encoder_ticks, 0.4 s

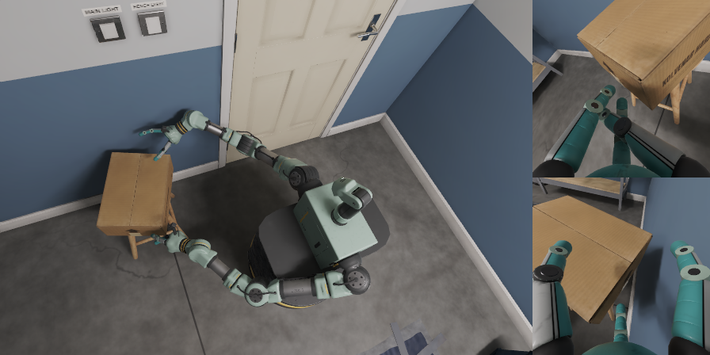R joints 26 56 17 60 104 -73 83, 574 -671 640, 89 14 -43, -3 -94 -35, 142, tips 0 -82 147, 71 41 147, -70 39 147. L joints 66 -12 -75 52 -153 35 -68, 663 -274 578, 59 -65 -47, -72 -69 6, 29, tips 0 -34 130, 13 -12 155, -15 -7 155. Torso joints 21. Camera 563 161 1931, -30 -35 -89, -91 39 15
2348,2690,2246,2727,3232,1221,2995,142,0,-82,147,71,41,147,-70,39,147,2795,1914,1190,2644,305,2452,1271,29,0,-34,130,13,-12,155,-15,-7,155,21

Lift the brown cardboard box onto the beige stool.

2103,2792,2389,2965,3307,1138,3269,142,0,-82,146,71,41,147,-71,40,147,2879,2030,1155,2873,415,2699,1269,30,0,-34,130,13,-12,155,-15,-8,155,21
